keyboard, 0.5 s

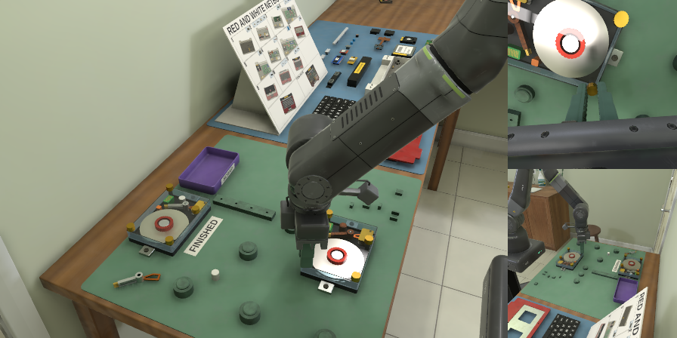R 79 570 526, 0 100 0, 0 0 -100, 13. Base. Camera 616, -1 59 81, 100 2 0

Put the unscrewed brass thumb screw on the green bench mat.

> r2 q64 x13
